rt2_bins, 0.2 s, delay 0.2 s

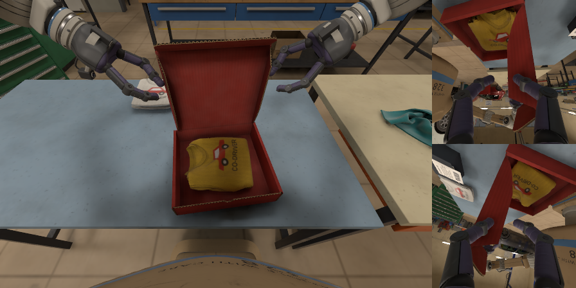R 477 -152 265, -4 72 -69, -92 -30 -26, 35, tips 0 -27 146, 0 25 146. L 431 136 270, -4 -74 -68, 100 -4 -1, 33, tips 0 24 145, 0 -25 146. Base. Head 0 52. Camera 105 0 485, 61 0 -79, 0 -100 0

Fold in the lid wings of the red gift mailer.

0 123 127 127 128 128 128 183 128 128 128 128 128 128 123 127 127 128 128 128 179 128 128 129 128 128 128 128 128 128 128 128
